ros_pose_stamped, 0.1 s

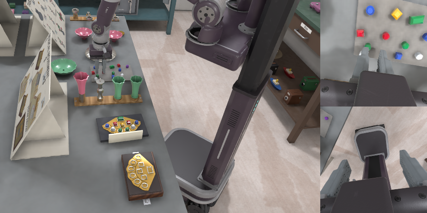R 343 -69 334, 0 0 -100, 0 -100 0, 94. L 469 286 51, 0 0 -100, -70 -72 0, 20. Base. Camera -296 1208 906, 32 -68 -66, -84 -52 13
right_pose: {position: {x: 0.3431, y: -0.0687, z: 0.3337}, orientation: {x: 1.000, y: 0.000, z: -0.001, w: 0.001}}
right_gripper: {position: 0.0940}
left_pose: {position: {x: 0.4690, y: 0.2861, z: 0.0510}, orientation: {x: -0.926, y: 0.377, z: -0.002, w: 0.000}}
left_gripper: {position: 0.0199}
base: {forward: 0.0000, left: 0.0000, turn_left: 0.000}

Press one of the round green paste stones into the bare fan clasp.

right_pose: {position: {x: 0.3430, y: -0.0688, z: 0.3336}, orientation: {x: 1.000, y: 0.000, z: 0.000, w: 0.000}}
left_pose: {position: {x: 0.4737, y: 0.2907, z: 0.0502}, orientation: {x: -0.896, y: 0.444, z: -0.002, w: -0.001}}
base: {forward: 0.0000, left: 0.0001, turn_left: -0.001}
